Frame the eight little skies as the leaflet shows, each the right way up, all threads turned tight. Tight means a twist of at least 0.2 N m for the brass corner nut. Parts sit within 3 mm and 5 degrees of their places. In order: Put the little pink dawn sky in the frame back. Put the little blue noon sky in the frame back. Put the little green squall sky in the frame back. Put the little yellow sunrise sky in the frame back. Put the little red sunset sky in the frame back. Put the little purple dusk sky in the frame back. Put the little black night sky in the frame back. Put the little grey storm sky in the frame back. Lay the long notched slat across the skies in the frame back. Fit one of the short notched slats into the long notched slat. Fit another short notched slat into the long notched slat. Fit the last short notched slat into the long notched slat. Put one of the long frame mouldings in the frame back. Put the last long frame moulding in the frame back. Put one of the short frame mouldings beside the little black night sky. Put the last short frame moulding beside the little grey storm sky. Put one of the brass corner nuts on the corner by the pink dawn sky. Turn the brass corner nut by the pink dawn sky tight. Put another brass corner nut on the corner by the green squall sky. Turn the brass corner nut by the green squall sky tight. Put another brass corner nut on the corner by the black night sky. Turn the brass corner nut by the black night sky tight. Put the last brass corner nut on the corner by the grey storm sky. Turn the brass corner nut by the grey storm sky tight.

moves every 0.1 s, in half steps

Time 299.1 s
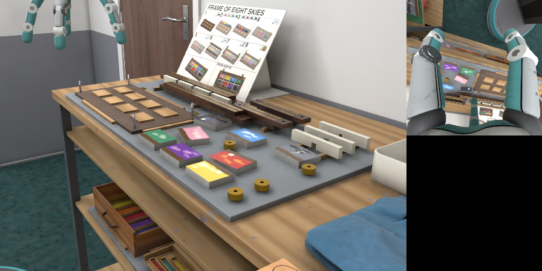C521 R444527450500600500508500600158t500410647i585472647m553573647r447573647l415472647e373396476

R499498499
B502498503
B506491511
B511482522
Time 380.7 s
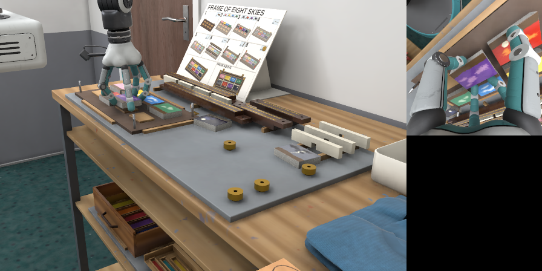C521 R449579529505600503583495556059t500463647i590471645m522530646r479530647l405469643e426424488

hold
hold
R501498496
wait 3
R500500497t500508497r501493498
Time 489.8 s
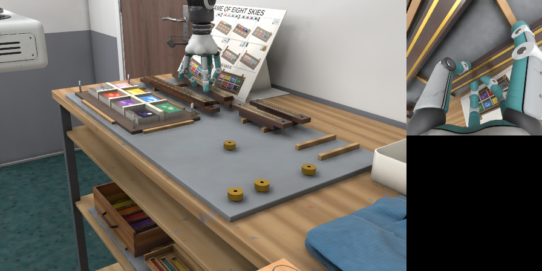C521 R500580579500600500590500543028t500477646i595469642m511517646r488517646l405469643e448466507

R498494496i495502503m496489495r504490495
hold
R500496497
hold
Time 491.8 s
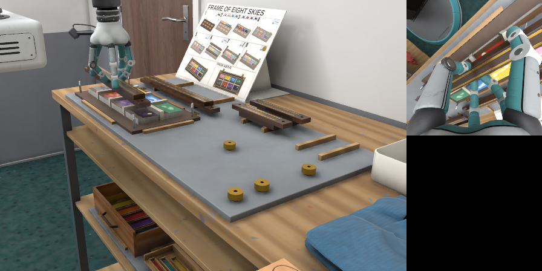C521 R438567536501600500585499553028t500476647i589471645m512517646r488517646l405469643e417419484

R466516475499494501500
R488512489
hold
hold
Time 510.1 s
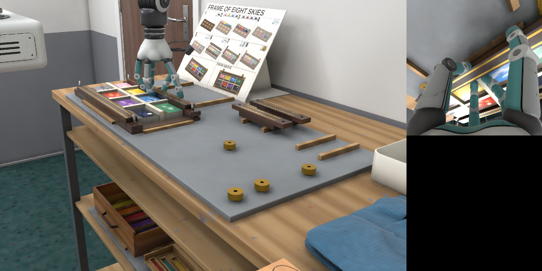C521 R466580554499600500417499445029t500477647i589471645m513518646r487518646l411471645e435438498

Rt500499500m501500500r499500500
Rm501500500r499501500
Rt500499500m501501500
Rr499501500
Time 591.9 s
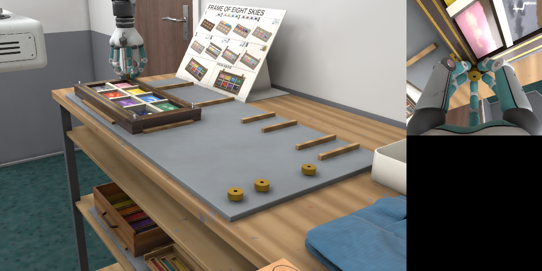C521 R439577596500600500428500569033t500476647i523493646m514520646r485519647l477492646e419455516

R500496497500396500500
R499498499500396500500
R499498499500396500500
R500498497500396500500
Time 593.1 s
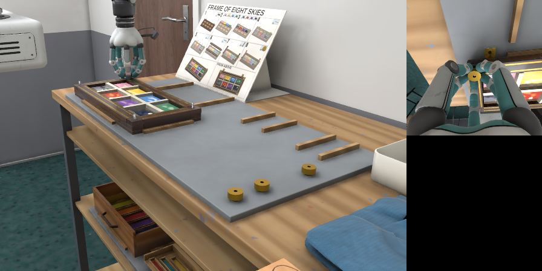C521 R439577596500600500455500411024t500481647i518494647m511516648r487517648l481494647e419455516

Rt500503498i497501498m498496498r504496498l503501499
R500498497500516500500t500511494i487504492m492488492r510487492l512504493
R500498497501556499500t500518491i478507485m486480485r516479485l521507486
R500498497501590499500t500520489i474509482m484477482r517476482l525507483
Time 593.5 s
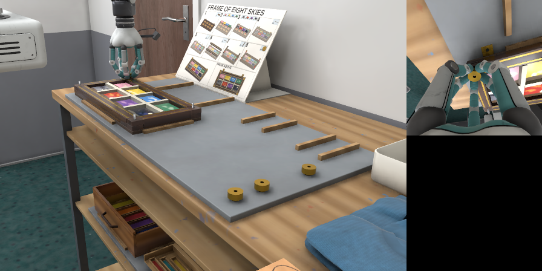C521 R439577596500600500432500426020t500483646i516493646m511515646r489515647l483496646e419455516

R500496497500602500500m483478482
R500496497500604500500i476511483l524505484
R500496497500604500500r516478482
R500496497501604499500l524504484
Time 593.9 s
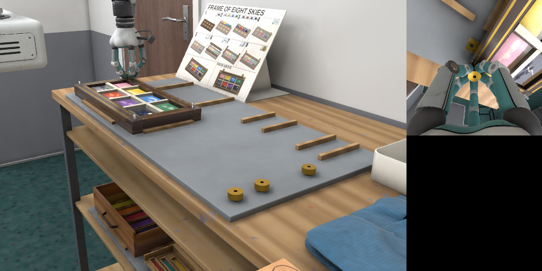C521 R439577596500600500400500494020t500483646i516493646m511514646r489514647l483496646e419455516

R499496499501604499500
R499496499500604500500
R499496499500606500500
R499496499500606500500
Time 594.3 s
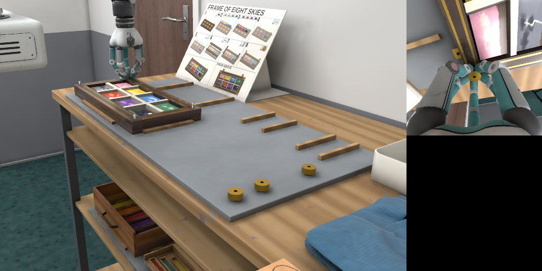C521 R439577596500600499425501567020t500483646i516493646m511514646r489514646l483495646e419455516

R499496499501604499500
R499496499501604499500i476512483m483480483r517479483
R499496499501604501500
R500496500501604501500
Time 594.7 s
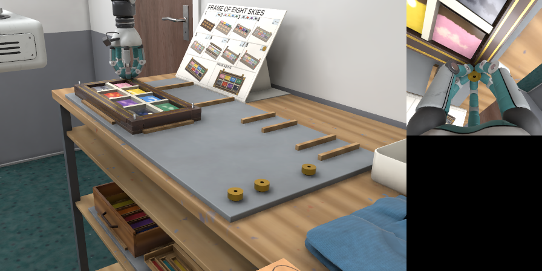C521 R439577596500600500493500600020t500483646i516493646m511514646r489514647l483495646e419455516

R500496500501604499500
R500496500501604499500i476513483l525504484
R500496500500606500500
R501496499500606500500
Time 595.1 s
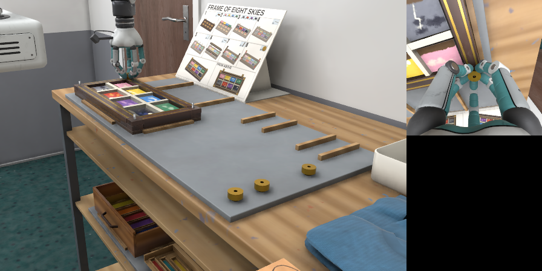C521 R439577596500600499566501575020t500483646i516494646m510515646r488514647l483495646e419455516

R501496499501604499500
R501496499501604499500
R501496499501604499500
R501496499501604499500
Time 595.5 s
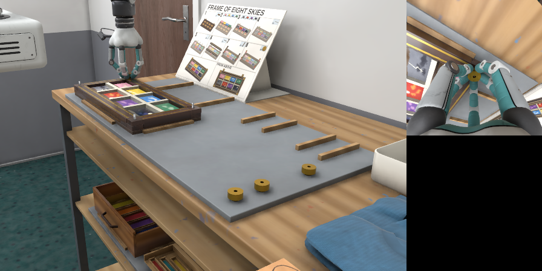C521 R439577596500600500600500508020t500483646i516494646m510515646r488514647l483495646e419455516

R501496499501604499500
R501496499501606501500
R501496499501606501500
R500496497501604499500
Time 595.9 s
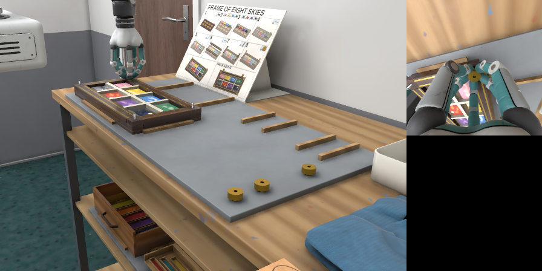C521 R439578596500600500576500435020t500483646i516494646m510515646r488514647l483495646e419455516

R500496497500604497500t500517490i478510485m485481485r517481484l523504485
R500496497500604500500t500508496i490506494m493491494r508491494l511501494
R500496497500604500500t500499500i499500500m500499500r500499500l500500501
R500496497500586500500i501500500m500501500r499500500l499500500
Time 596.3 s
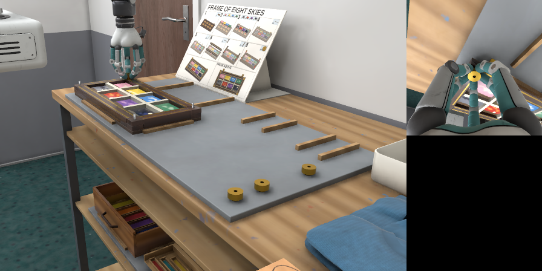C521 R439577596500600500510500401022t500482647i517493647m511516647r487515647l482495647e419455516

R500498497500544500500t500499500
Ri501500499m500501499r500500499l500499499
Rt500498499i501500499m501501499r499501499l499499499
R500498497501500499500t500495499i505499499m503504499r498504499l496497499
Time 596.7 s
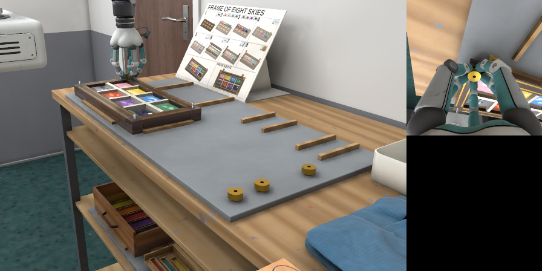C521 R439578596500600500499500400026t500480646i519493646m512517646r486516647l480495646e419455516

Rt500494500i506499500m503504500r498504499l495497500
R498496496500500500500t500496501i504500501m502502501r499503500
R498498496500480500500i502500501l499499501
R500498497500440500500r501500500
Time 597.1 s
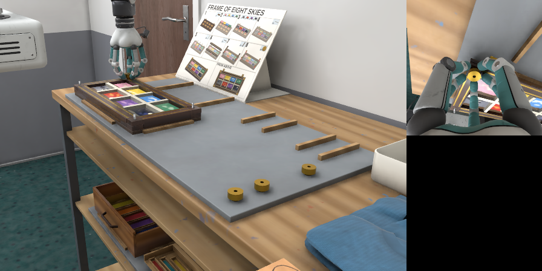C521 R439578596500600500511500401034t500475647i523492647m514520647r485520646l476492646e419455516

R500498497500408500500r501500500
R500496497500398500500
R500496497500396500500
R500498497500396500500
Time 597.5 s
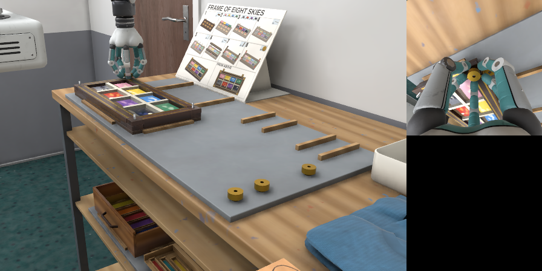C521 R439577596500600500576500435033t500475647i523492647m514520647r486520646l477492646e419455516

R500498497500396500500
R500498497500396500500
R500496497499396501500
R498498496499396501500
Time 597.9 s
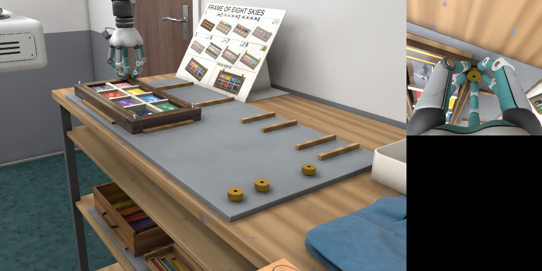C521 R439577596500600500600500507033t500475647i523492647m514520647r486520646l477492646e419455516

R500498497500394500500
R500498497500394500500
R499496499500396500500
R499498499500396500500
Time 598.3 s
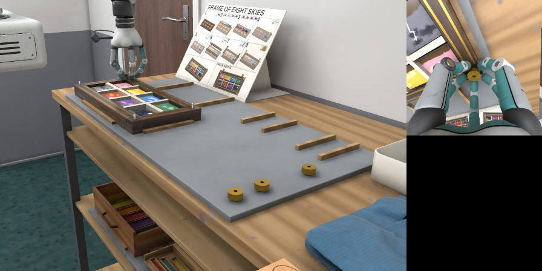C521 R439577596500600500566500576033t500475647i523492647m514520647r486520646l477492646e419455516

R500498497500396500500
R500498497500396500500
R500496497500396500500
R498496496500396500500
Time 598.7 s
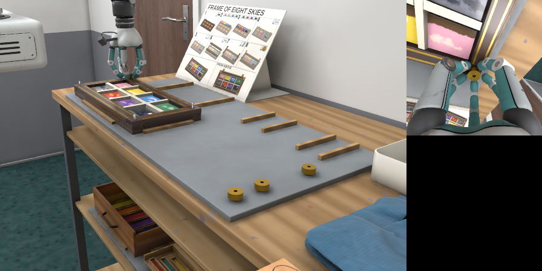C521 R439577596500600500494500600033t500475647i523492647m514520647r486520646l477492646e419455516

R498496496500396500500
R500498497500396500500
R500498497500396500500
R500498497500396500500
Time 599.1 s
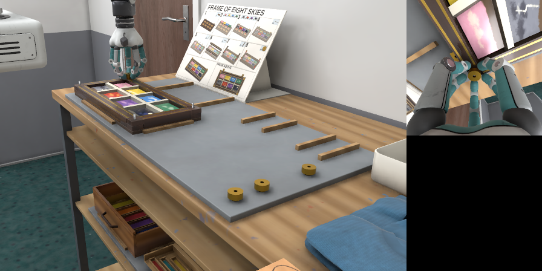C521 R439577596500600500425500567033t500475647i523492647m514520647r486520646l477492646e419455516

R500496497500396500500
R500498497500396500500
R500498497500396500500
R500498497500396500500
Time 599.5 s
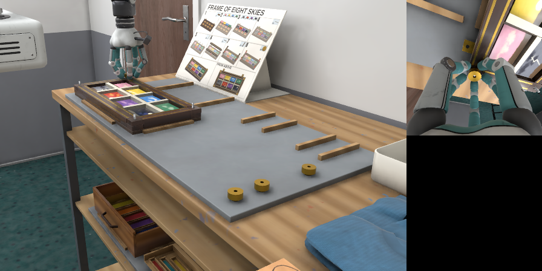C521 R439577596500600500400500495033t500475647i523492647m514520647r486520646l477492646e419455516

R500496497500396500500
R500498497500396500500t500502500i499500500m499499500l501501500
R499498499500394500500t500505500i496501500m497496500r502497500l504502500
R497498497500394500500t500506500i495502500m497495500r503496500
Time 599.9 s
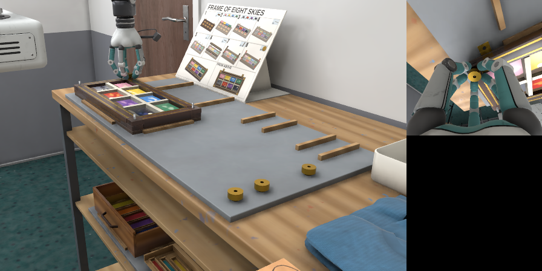C521 R439578597500600500433500426029t500478647i522493647m513518647r486519646l479493647e419455516

R498496496500420500500t500506500i495502500m497495500l505502500
R500496497500462500500t500506500i495502500m496495500r503496500l505502500
R500498497500490500500t500501499i495502500m500499499r503496500l505501500
R500498497t500502498i499500499m499496498r501499499l501500499
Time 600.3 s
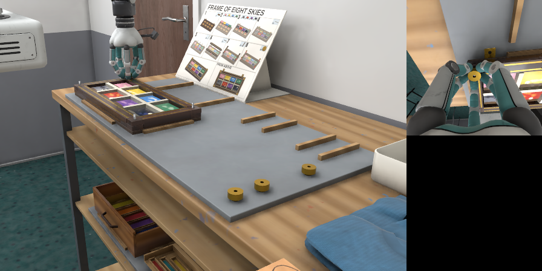C521 R439577596500600500455500411024t500480648i518494648m511517648r488516647l482494648e419455516

Rt500510495i489503494m493488493r506491494l511503494
R500498497500522500500t500518491i480506487m487480486r512484488l520507487
R500498497501560499500t500522488i474508482m483475481r516479483l526509482
R500496497501588499500
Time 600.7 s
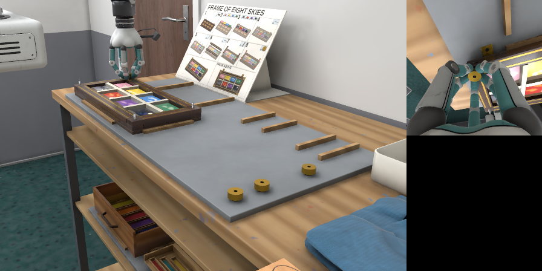C521 R439578596501600500431500427020t500482647i517494646m510516647r490515646l484495646e419455516

R500496497500598500500r514478484
R500496497500598500500i475508483l524508484
R500496497500598500500
R500496497501594499500
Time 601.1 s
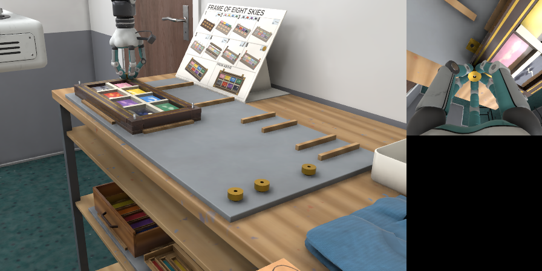C521 R439578596500600499400500492020t500483647i517495646m510516647r490515646l484495646e419455516

R500496497501586499500
R500496497501580501500
R500496497501578501500
R500496497500578500500i475508483m485475481r513479484l523509484
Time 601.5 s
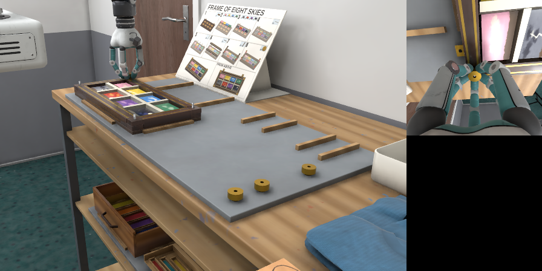C521 R439578596500600500413500550020t500483647i517495646m510516647r490515646l484494646e419455516

R499496499500578500500
R499496499500578500500
R499496499501578499500
R499496499501578499500
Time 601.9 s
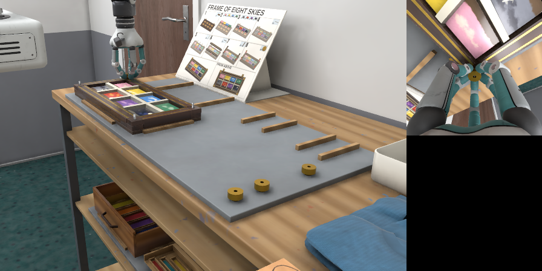C521 R439578596500600500455500589020t500482647i517495646m510516647r490515646l484494646e419455516

R499496499500578500500
R499496499500576500500m486474481
R499496499501576499500
R499494499501572499500
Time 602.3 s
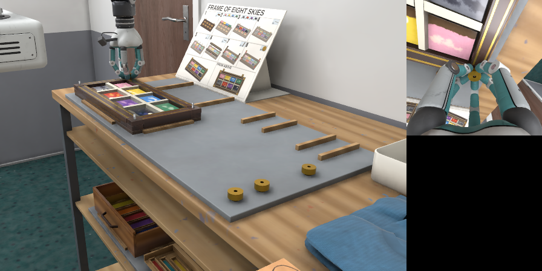C521 R439578596500600500510500599020t500482647i517494646m511515647r491515646l484495646e419455516

R499494499501560501500
R499496499501550501500
R499496499501546499500i477512483m483477482r510477484l524506484
R500494497501546499500i478514483m482479482r508476484l525503484
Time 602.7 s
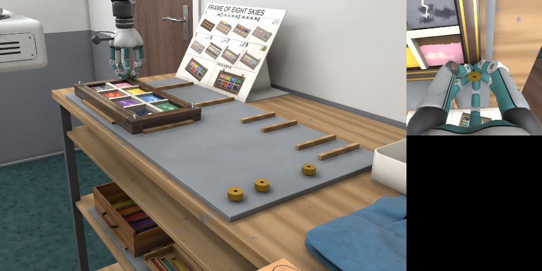C521 R439578596500600500546500589020t500483647i515491646m513512647r493517645l483498646e419455516

R500494497500546500500
R501494499500546500500i479516483m480480482r507474484l526501483
R500494497500546500500
R500494497501540499500i479517483r506474484l526500483
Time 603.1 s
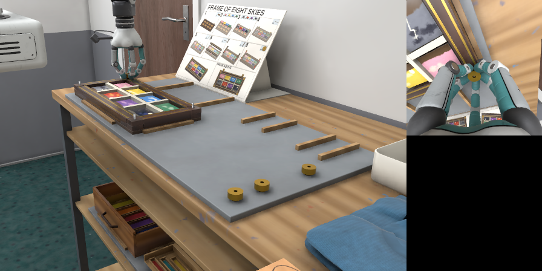C521 R439578596500600499573500568019t500483647i515492646m512513647r492516646l483497646e419455516

R500494497501528499500
R500494497500520500500t501520488i479518484m480480483r506474484l527499484
R500494497500516500500
R500494497501516501500i479518483m480481482r505473483l527499483
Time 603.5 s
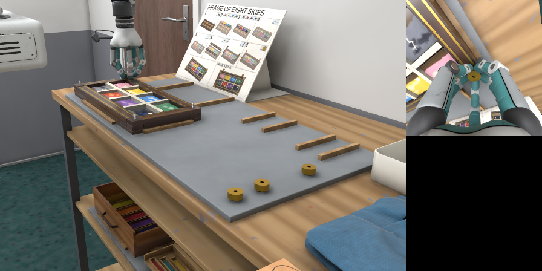C521 R439578596500600500582500557019t500482647i515492646m511513647r491516646l483496646e419455516

R500496497501516501500
R500496497500516500500
R500494497501516499500
R500494497501518499500i480518483
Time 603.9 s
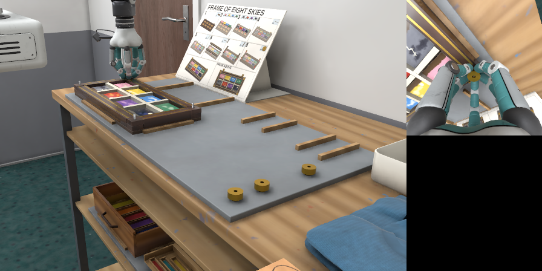C521 R439578596500600500588500547019t500482647i515493646m510514647r490515646l483495646e419455516

R500496497500518500500
R500496497500516500500
R500494497500516500500i480519483r506473483l528499482
R500494497500518500500
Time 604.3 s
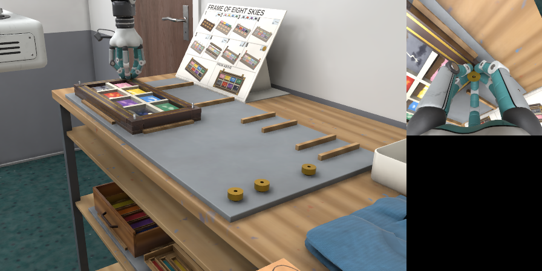C521 R439578597500600500593500537019t500482647i515493646m510514647r490515646l483495646e419455516

R501496496500518500500
R501494496501518499500m481481483
R500494497501518499500
R500496497500516500500i480519483r505472483
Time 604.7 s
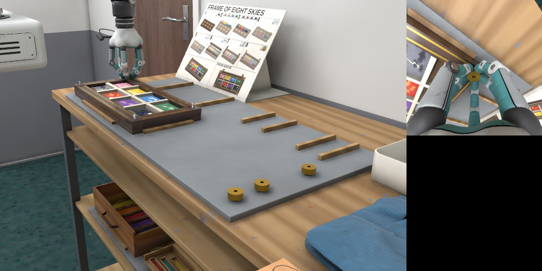C521 R439578597500600500597500525019t500482647i515493646m510514647r490515646l483495646e419455516

R500496497500496500500
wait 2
Ri481519484l529500482
hold
Rt500515492i485513489m487486489r506480488l521502488
Rt500504498i496504497m496496497r501494497l507500497
Rt500499500i500499500m500501500r499500500l500499500
Ri501500500l500499500
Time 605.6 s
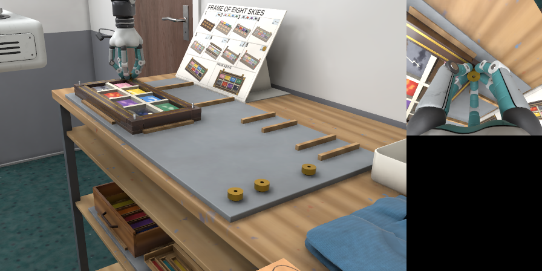C521 R439578597500600500596500529023t500480648i517493646m510516647r488516646l481494647e419455516

Rt500500499m500501500r499500500l500499500
Rt500500499i501501499l500499499
Rt500498499i503500499m502502499r498502499l497498499
Rt500495499i506499499m504505499r496505499l495498499
Rt500495499i506499500m504504499r496505500
